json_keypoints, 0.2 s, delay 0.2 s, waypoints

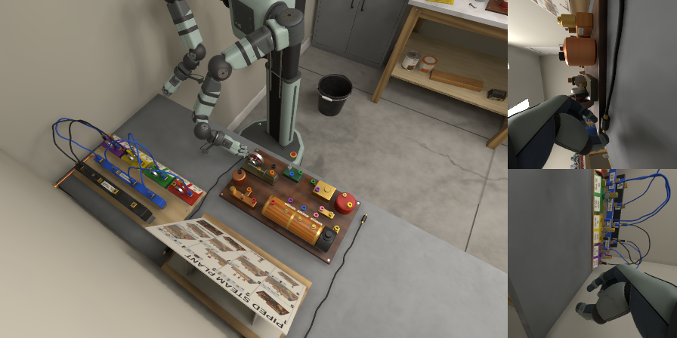R 500 -132 111, 25 -60 -76, 92 38 0, 13, tips 13 21 104, 13 58 106, 5 36 62, -9 34 55. L 403 312 26, -66 14 -74, 4 -97 -22, 14, tips 12 -21 104, 13 -58 105, 6 -37 62, -8 -34 55. Base. Camera 758 891 994, -29 -43 -86, -78 63 -5
{"right": {"points": [470.2, -60.7, 202.7, 484.3, -138.8, 111.1, 515.2, -126.1, 111.1], "thumb": [12.6, 21.1, 104.5], "index": [12.8, 57.9, 105.6], "middle": [5.3, 36.5, 62.1], "ring": [-8.5, 34.1, 55.4]}, "left": {"points": [481.6, 294.8, 114.5, 403.5, 295.3, 21.8, 402.0, 328.4, 29.4], "thumb": [12.4, -20.9, 104.5], "index": [12.9, -57.8, 105.1], "middle": [5.5, -36.9, 62.1], "ring": [-8.4, -33.8, 55.1]}, "base": [0.0, 0.0, 0.000]}

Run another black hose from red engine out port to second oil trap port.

{"right": {"points": [469.0, -60.8, 203.1, 484.0, -138.4, 111.2, 515.0, -125.5, 111.5], "thumb": [12.7, 20.8, 104.9], "index": [12.9, 58.6, 105.2], "middle": [5.2, 36.5, 61.4], "ring": [-8.6, 34.7, 55.2]}, "left": {"points": [481.8, 292.5, 103.7, 403.5, 292.7, 11.2, 402.1, 326.4, 18.9], "thumb": [12.9, -20.1, 104.6], "index": [12.8, -57.5, 105.0], "middle": [5.5, -36.6, 62.7], "ring": [-8.4, -33.8, 54.9]}, "base": [0.5, 0.2, 0.000]}
